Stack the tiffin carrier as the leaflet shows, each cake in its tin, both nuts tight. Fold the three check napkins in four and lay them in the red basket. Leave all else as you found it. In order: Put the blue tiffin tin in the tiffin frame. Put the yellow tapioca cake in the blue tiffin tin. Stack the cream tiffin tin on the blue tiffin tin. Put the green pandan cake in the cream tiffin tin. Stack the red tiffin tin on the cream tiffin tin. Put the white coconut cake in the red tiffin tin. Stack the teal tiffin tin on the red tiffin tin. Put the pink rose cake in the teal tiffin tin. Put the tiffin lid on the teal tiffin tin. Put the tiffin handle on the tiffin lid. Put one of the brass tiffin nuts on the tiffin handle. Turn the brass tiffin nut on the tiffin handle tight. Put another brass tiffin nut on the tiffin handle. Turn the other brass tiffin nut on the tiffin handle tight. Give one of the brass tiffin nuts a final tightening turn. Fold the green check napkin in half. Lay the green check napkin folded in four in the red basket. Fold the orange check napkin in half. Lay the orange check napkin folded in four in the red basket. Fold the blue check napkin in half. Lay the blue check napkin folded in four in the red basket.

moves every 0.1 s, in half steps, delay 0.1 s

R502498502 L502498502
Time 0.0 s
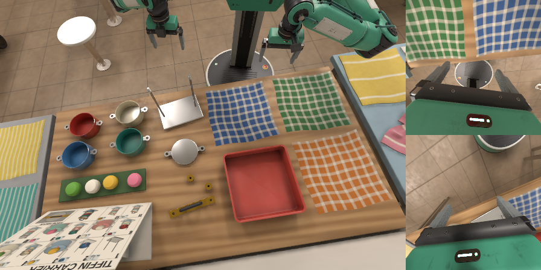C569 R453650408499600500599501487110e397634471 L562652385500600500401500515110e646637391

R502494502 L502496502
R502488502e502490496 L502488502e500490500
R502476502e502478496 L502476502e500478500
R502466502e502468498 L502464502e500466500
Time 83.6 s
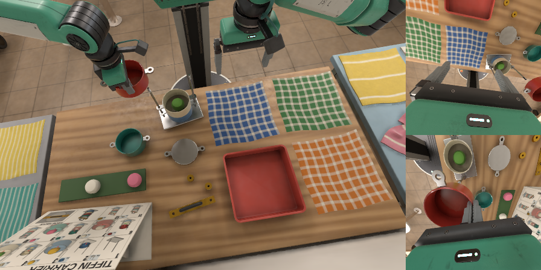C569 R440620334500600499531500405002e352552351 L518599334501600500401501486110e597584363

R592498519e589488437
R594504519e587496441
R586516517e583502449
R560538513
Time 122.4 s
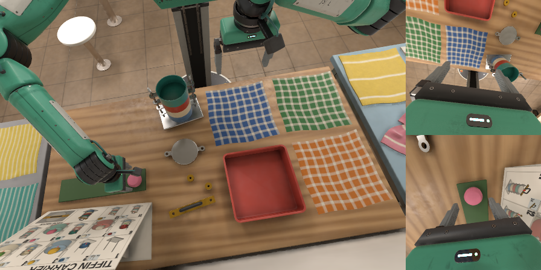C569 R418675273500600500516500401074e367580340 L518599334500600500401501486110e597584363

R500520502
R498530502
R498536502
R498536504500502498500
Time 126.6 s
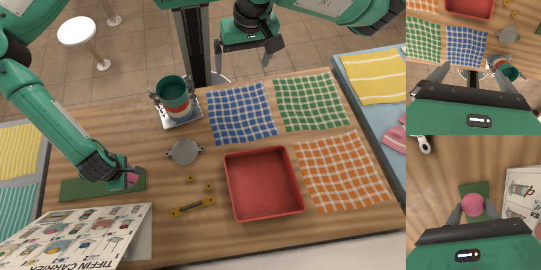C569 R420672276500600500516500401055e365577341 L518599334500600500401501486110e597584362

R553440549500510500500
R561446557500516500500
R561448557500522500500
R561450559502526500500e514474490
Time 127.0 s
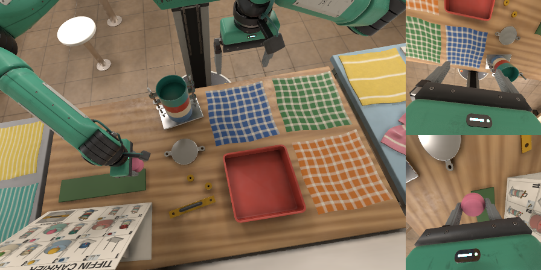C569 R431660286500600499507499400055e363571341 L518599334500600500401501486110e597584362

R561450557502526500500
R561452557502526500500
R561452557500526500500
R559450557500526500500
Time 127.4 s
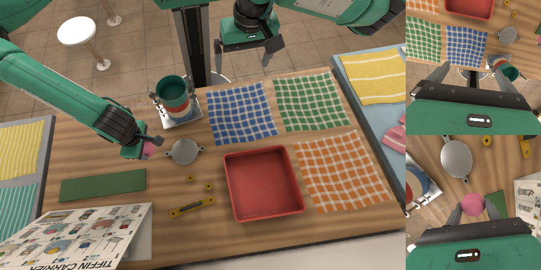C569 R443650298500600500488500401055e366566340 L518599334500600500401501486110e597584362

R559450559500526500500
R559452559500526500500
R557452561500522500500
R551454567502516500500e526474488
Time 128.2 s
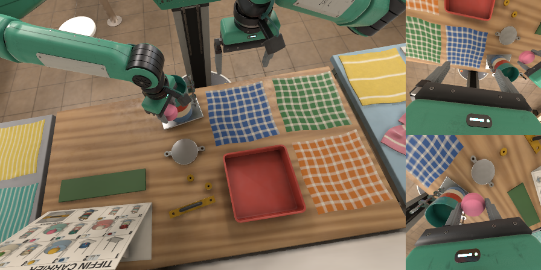C569 R463633325499600499464499407055e374557336 L518599334500600500401500486110e597584362

R493490592
R485496592e484496506
R481502590e488498504
R485520572502500500500e494510500
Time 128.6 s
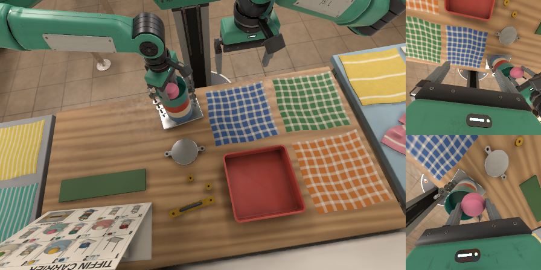C569 R462631344500600499464499407055e372557337 L518600334500600500401500486110e597584362

R491538546
R494542524
R498528508
R500512504
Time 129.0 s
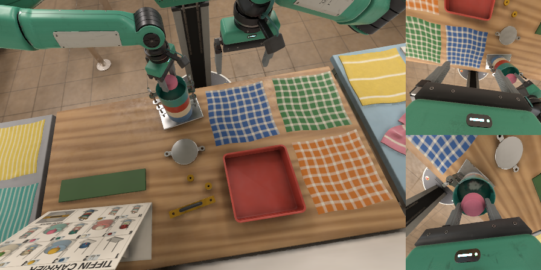C569 R460638352500600500464500407055e372561336 L518600334500600500401500486110e597584363

hold
hold
R500498502
hold
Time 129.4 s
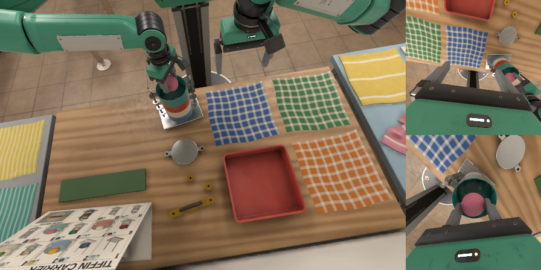C569 R460639352500600500464500407055e372561336 L518599334500600500401500486110e597583363

hold
R500500502
R500500500
hold
hold
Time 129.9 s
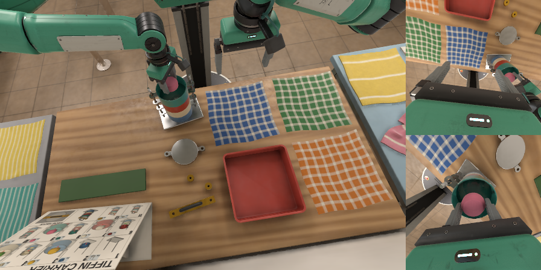C569 R460640352500600500464500407055e372562336 L518599334500600500401500486110e597583363

hold
R500502502
R500506502
R500508504
R500510502
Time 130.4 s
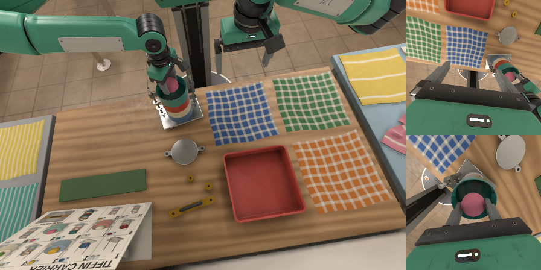C569 R460641352500600500464500407055e372562336 L518599334500600500401500486110e597583363

R500510502
R500510502
R500510502
R500510502
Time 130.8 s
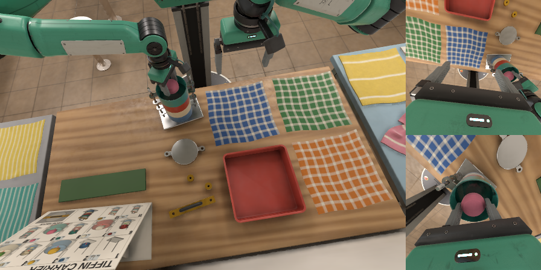C569 R460643352500600500464500407055e372564336 L518599334500600500401500486110e597583363

R500510502
R500510504
R500512504
R500510502
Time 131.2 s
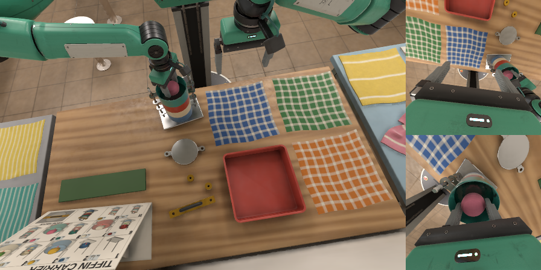C569 R460646352500600500464500407055e373566336 L518599334500600500401500486110e597583363

R500510502
R500510502
R500510502
R500510502
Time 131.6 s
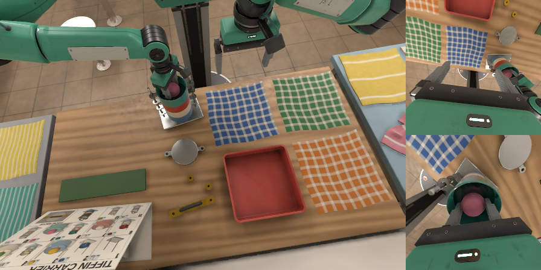C569 R460648352500600500464500407055e373567336 L518599334500600500401500486110e597583363

R500510502
R500510502
R500510502
R500510502e502502498
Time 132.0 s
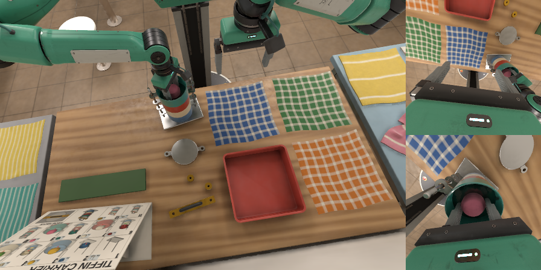C569 R460651352500600500464500407055e373569336 L518599334500600500401500486110e597583363

R500510502e504502498
R500510502e502502498
R500498502 L500498502
hold
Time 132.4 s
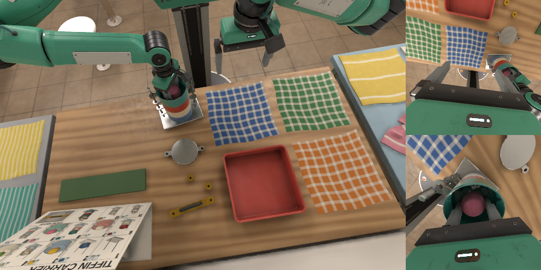C569 R460652352500600500463500407055e374569336 L518599334500600500401500486110e597584362

hold
hold
hold
hold
R500498502500500500508
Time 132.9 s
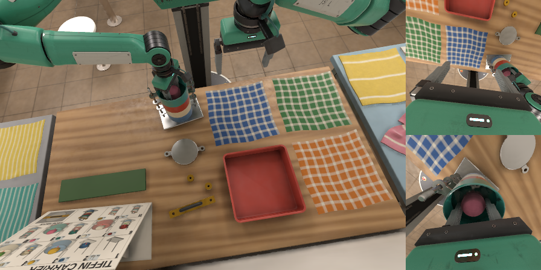C569 R460652352500600500464500407055e374569336 L518600334500600500401500486110e597584362

hold
hold
hold
R502484502 L508502514e514488508
R502466502 L516504526500502500500e530472518
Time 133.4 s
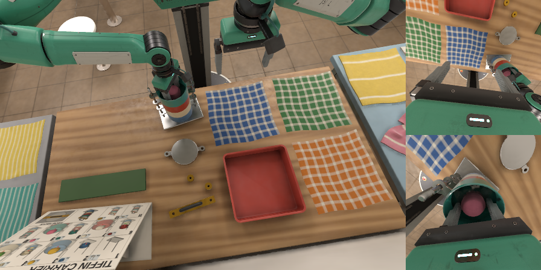C569 R460652352500600500463500407063e374568336 L518600334500600500401500486110e598583363

R500438504 L533506546500510500500e554460535
R502418500 L543510561500518500500e569452549
R512416480 L551514573500524502500e579444565
R523432454500500500496 L553514575500528502500e573442571
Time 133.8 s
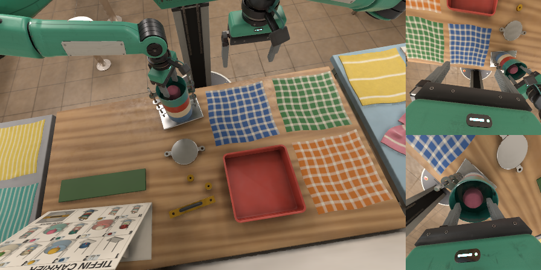C569 R460639351500600500464500407063e372560337 L525602343501600500400501495110e611573373

R535460428500498500500 L555514575500532502500e567464575
R543486413500496500491 L553514573500530500500e557492571
R545502407500488500500 L549514567502524500500
R545506405498480500495 L541510559502518500500
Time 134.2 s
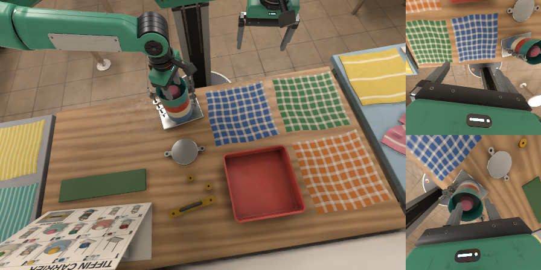C569 R468632336500600500466500406054e379557334 L536605358500600499401500516110e624569388

R543524415498472500500 L527508544
R541544423498466500495 L516504530500504500500
R537566436498464498500 L506500514
R533582448498464498495
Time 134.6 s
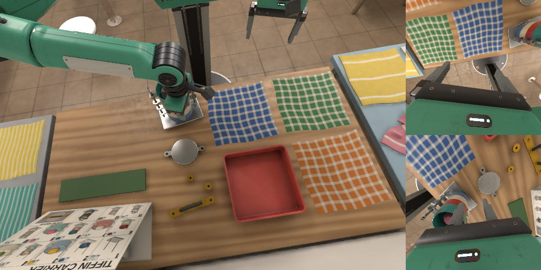C569 R478640317500600500489500401044e389563330 L542607366500600500403500523110e629570395

R531590456498466500500
R529594462498466500500
R524594470498474498500e544550493
R516598480498482498500
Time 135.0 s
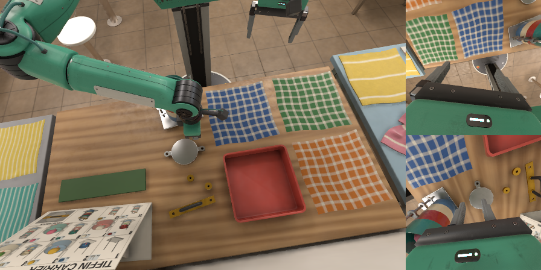C569 R484657309500600500510500400039e399574327 L542607366500600500403500523110e628570395

R508592488498490500500
R502580498
R500558502
R498536502
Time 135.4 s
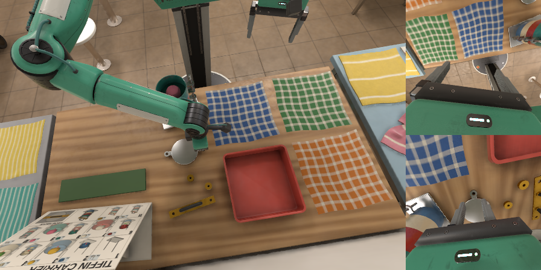C569 R486675306499600500515500401039e404583328 L542607366500600500403500523110e628570395

R498516502
hold
hold
hold
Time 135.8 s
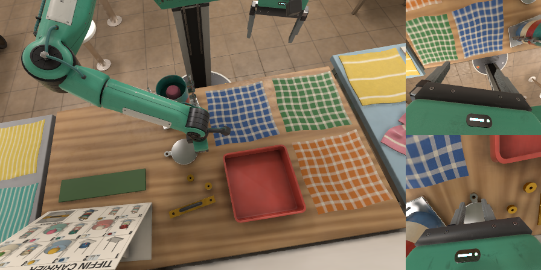C569 R486678306500600500515500401039e404585328 L542607366500600500403500523110e628570395

hold
hold
R496496502 L496496504
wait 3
R498500502
R498506500
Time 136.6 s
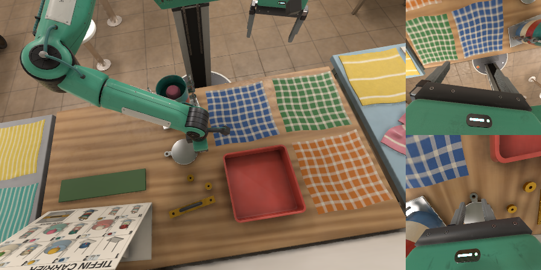C569 R485678306500600500515500401039e404584328 L541607367500600500403500523110e628570395

R498510500
R498510502
R498510502
R498510502
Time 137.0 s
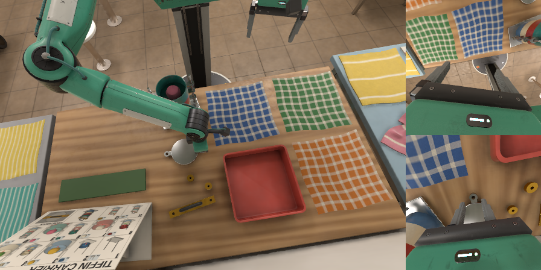C569 R485680306500600500515500401039e404586328 L541607366500600500403500523110e628570395

R498512502
R498510502
R498510502
R498510502
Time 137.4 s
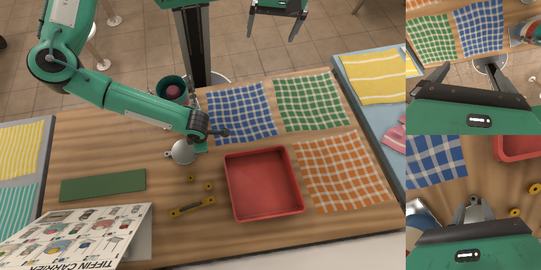C569 R485682306500600500515500401039e405587328 L541607366500600500403500523110e628570395

R498510502
R498510502
R498510502
R498510502
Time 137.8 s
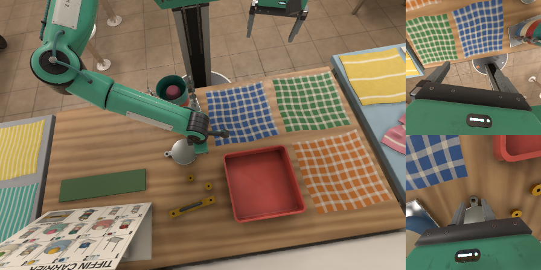C569 R485685306500600500515500401039e406589329 L541607367500600500403500523110e628570395

R498510502
R498512502
R498512502
R498510500
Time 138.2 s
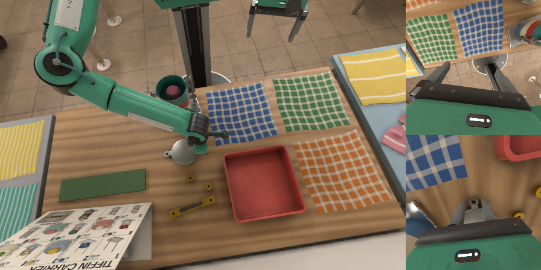C569 R485688306500600500515500401039e406591329 L541607367500600500403500523110e628570395

R498508500
R498510502
R498510502
R498510502
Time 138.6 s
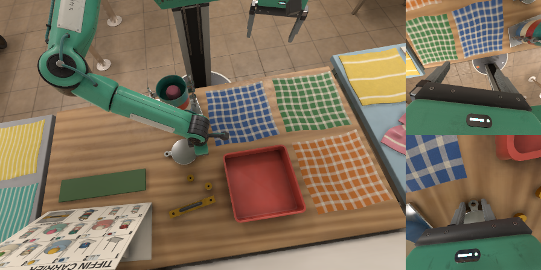C569 R485690306500600500515500401039e407592329 L541607366500600500403500523110e628570395

R500508502
hold
R498498502
hold
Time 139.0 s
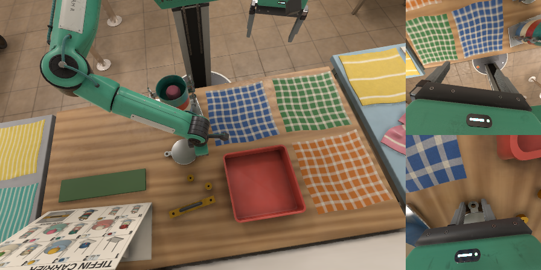C569 R485691306500600500515500401039e407592329 L541607367500600500403500523110e628570395

hold
hold
hold
hold
R500498502500500498491
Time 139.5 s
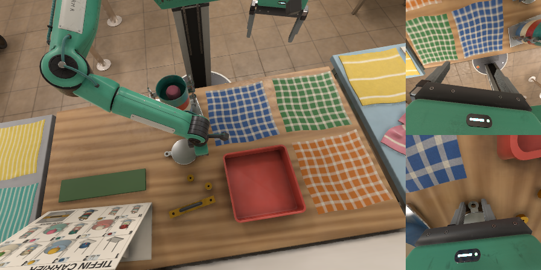C569 R485691306500600500515500401039e407592329 L541607367500600500403500523110e628570395

hold
R498496502500500500500
hold
R498498502500500500470
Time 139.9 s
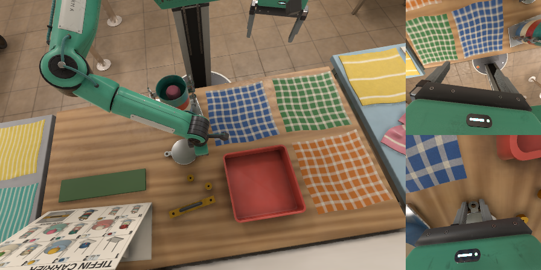C569 R485691306500600500515500401030e407592329 L541607366500600500403500523110e628570395

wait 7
R498502502
R498506502
R498512502
R498518502
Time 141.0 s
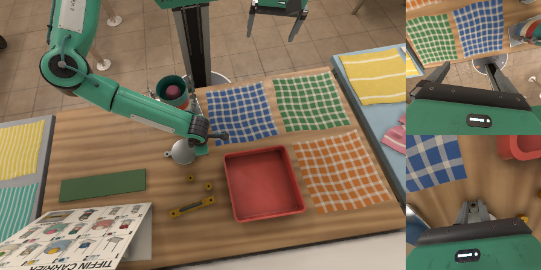C569 R485691306500600500515500401023e407592329 L541607367500600500403500523110e628570395

R498526502
R498536502
R498546502
R498554502
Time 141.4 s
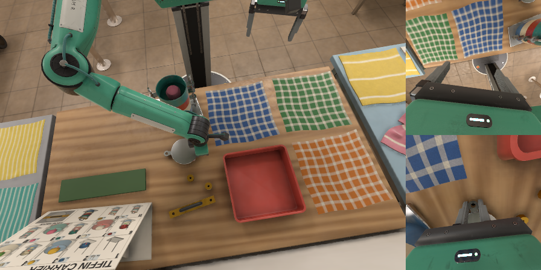C569 R485691306500600500515500401023e408593330 L541606368500600500403500523110e628570395

R498556502
hold
hold
R496544502
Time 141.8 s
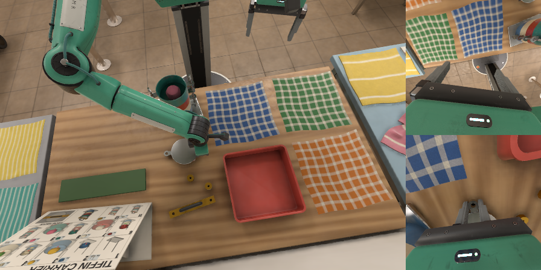C569 R485691306500600500515500401023e408593330 L541607367500600500403500523110e628570395

R496534502
R498522502
R498510502
R498502502
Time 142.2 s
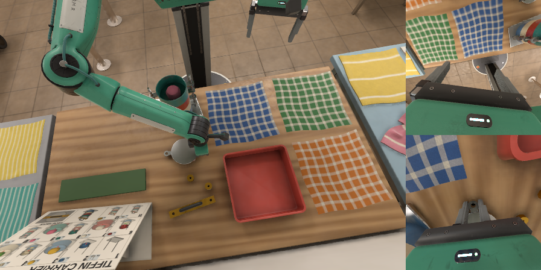C569 R485691306500600500515500401023e407593329 L541607366500600500403500522110e628570395

R498492502
R498484502
R498474502
R498472504
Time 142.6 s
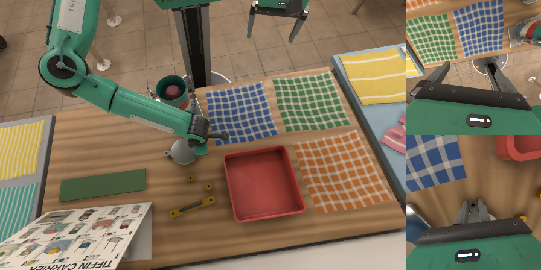C569 R485688306501600500515500401023e406591329 L542607366500600500403500522110e628570395

R498470502
R498474500
R500478500
R500488502
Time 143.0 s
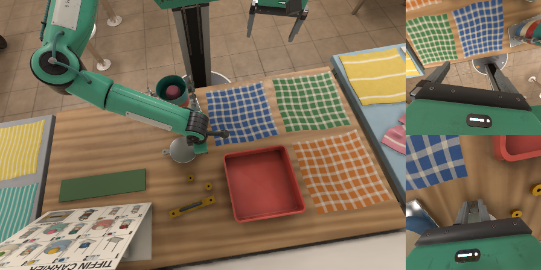C569 R485684306501600500515500401023e405589329 L541607366500600500403500523110e628570395

hold
hold
R498488502
R498474502
R498452502
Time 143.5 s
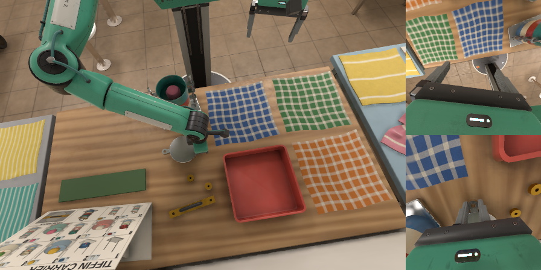C569 R485682306501600500515500401023e404587329 L541607366500600500403500523110e628570395

R498436502
R498426506500498502500
R498422514
R496424522500496502500e490454496
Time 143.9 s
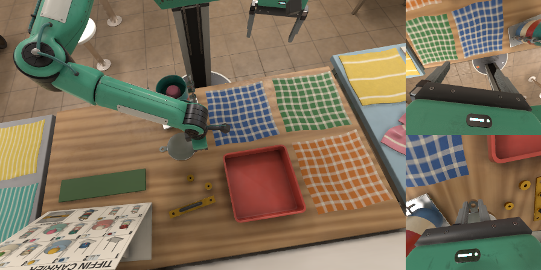C569 R485669306500600500516500401023e401579328 L541607366500600500403500523110e628570395

R496426530500494500500e484452498
R495430538500492500500
R495434544500492502500
R495436546500492502500
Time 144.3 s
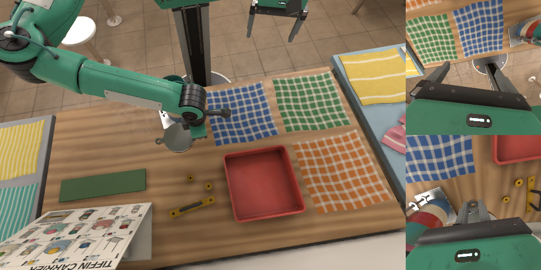C569 R485653314500600499521499402023e397570328 L541607367500600500403500523110e628570395

R497436548502492502500
R497436550502492500500
R495438550500492500500
R493440552500492502500
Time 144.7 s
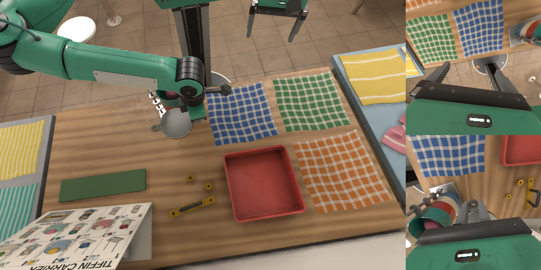C569 R484641323500600500526500403023e394563328 L541607366500600500403500523110e628570395

R493442554500492502500
R491448558
R489454564502496500500e488474504
R485466570e490478504
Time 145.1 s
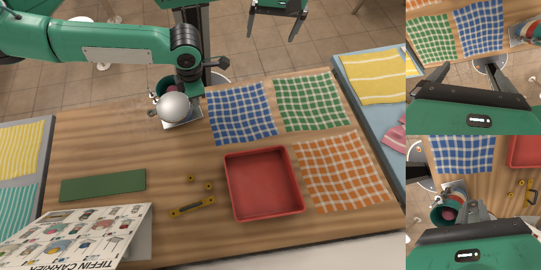C569 R483630334500600499530499405023e392557329 L541607366500600500403500523110e628570395

R481476572e492480504
R479488574
R479496572
R481508564
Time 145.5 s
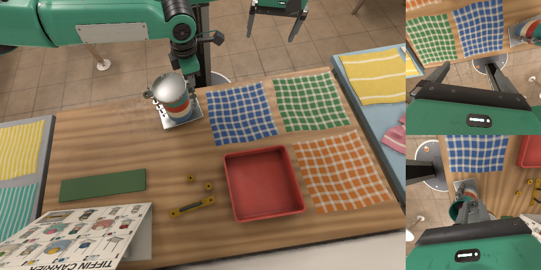C569 R479627351500600500531500405023e391554330 L541607367500600500403500523110e628570395

R485520550
R490522528
R494518512
R498510504
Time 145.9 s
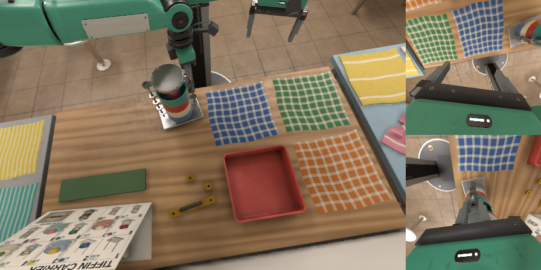C569 R477631357500600500531500405023e391557330 L541607366500600500403500523110e628570395

hold
hold
R498498502
hold
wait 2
